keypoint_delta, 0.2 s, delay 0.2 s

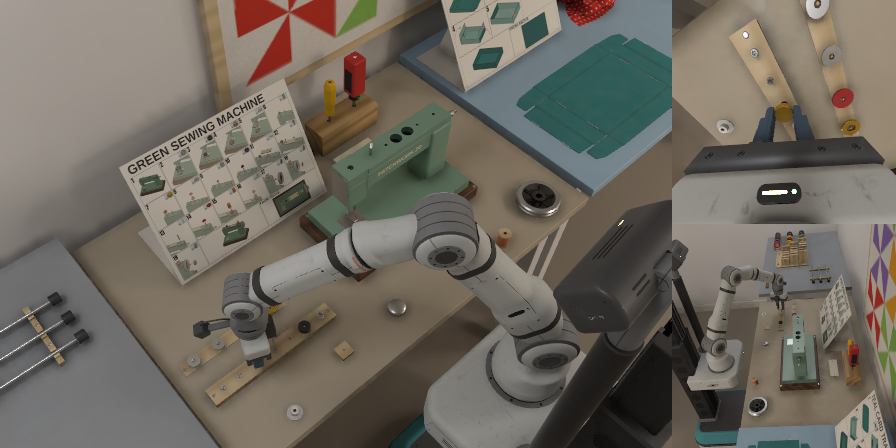R -154 1248 628, 1 100 0, -33 0 94, 25. Base. Camera 2079, 0 79 61, 100 0 0

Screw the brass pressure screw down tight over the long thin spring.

R504419540485500521511500477
